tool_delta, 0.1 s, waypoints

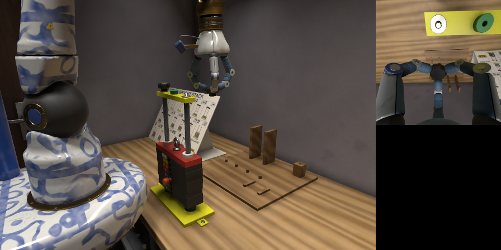R 62 93 633, 2 100 0, -1 0 100, 28, tips 0 -23 131, 19 11 131, -19 11 132. Base. Camera 431, -1 28 96, 100 3 0

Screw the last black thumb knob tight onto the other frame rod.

R556473471500502468486t500509495i487492492m513492492 B499500500
